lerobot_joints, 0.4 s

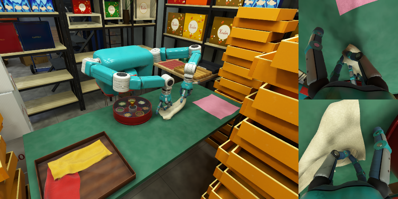R joints 97 11 -79 74 -89 84 74, 436 77 20, 1 0 -100, -99 -15 -1, 0, tips 0 -2 121, 75 0 122, 0 10 121, -76 0 121. L joints 92 67 -82 109 -81 81 83, 455 253 71, -1 0 -100, 92 40 -1, 0, tips 0 0 122, 75 0 122, 0 -13 122, -75 0 122. Torso joints 316. Base. Camera 1097 -560 648, -68 52 -52, 59 81 4
{"right_j1.pos": 96.6, "right_j2.pos": 10.6, "right_j3.pos": -79.2, "right_j4.pos": 73.8, "right_j5.pos": -89.2, "right_j6.pos": 83.6, "right_j7.pos": 73.7, "right_grip.pos": 0, "right_thumb_x.pos": 0.0, "right_thumb_y.pos": -2.1, "right_thumb_z.pos": 120.9, "right_index_x.pos": 75.2, "right_index_y.pos": 0.0, "right_index_z.pos": 121.8, "right_middle_x.pos": 0.0, "right_middle_y.pos": 9.6, "right_middle_z.pos": 120.7, "right_ring_x.pos": -76.4, "right_ring_y.pos": 0.0, "right_ring_z.pos": 121.2, "left_j1.pos": 91.7, "left_j2.pos": 67.3, "left_j3.pos": -82.1, "left_j4.pos": 109.0, "left_j5.pos": -81.4, "left_j6.pos": 81.5, "left_j7.pos": 83.4, "left_grip.pos": 0, "left_thumb_x.pos": 0.0, "left_thumb_y.pos": -0.2, "left_thumb_z.pos": 121.8, "left_index_x.pos": 75.5, "left_index_y.pos": 0.0, "left_index_z.pos": 121.6, "left_middle_x.pos": 0.0, "left_middle_y.pos": -12.8, "left_middle_z.pos": 121.6, "left_ring_x.pos": -74.8, "left_ring_y.pos": 0.0, "left_ring_z.pos": 122.3, "t1.pos": 316.2, "forward.pos": 0.0, "left.pos": 0.0, "turn_left.pos": 0.0}

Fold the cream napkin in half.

{"right_j1.pos": 99.4, "right_j2.pos": 12.5, "right_j3.pos": -76.6, "right_j4.pos": 73.6, "right_j5.pos": -86.5, "right_j6.pos": 86.2, "right_j7.pos": 72.3, "right_grip.pos": 0, "right_thumb_x.pos": 0.0, "right_thumb_y.pos": 19.4, "right_thumb_z.pos": 103.3, "right_index_x.pos": 75.7, "right_index_y.pos": 0.0, "right_index_z.pos": 121.9, "right_middle_x.pos": 0.0, "right_middle_y.pos": -21.3, "right_middle_z.pos": 95.1, "right_ring_x.pos": -75.2, "right_ring_y.pos": 0.0, "right_ring_z.pos": 121.7, "left_j1.pos": 93.6, "left_j2.pos": 68.0, "left_j3.pos": -80.3, "left_j4.pos": 107.1, "left_j5.pos": -79.2, "left_j6.pos": 84.3, "left_j7.pos": 75.4, "left_grip.pos": 0, "left_thumb_x.pos": 0.0, "left_thumb_y.pos": -23.3, "left_thumb_z.pos": 101.9, "left_index_x.pos": 76.1, "left_index_y.pos": 0.0, "left_index_z.pos": 121.4, "left_middle_x.pos": 0.0, "left_middle_y.pos": 21.2, "left_middle_z.pos": 94.1, "left_ring_x.pos": -74.8, "left_ring_y.pos": 0.0, "left_ring_z.pos": 122.3, "t1.pos": 316.3, "forward.pos": 0.2, "left.pos": 0.0, "turn_left.pos": 0.0}
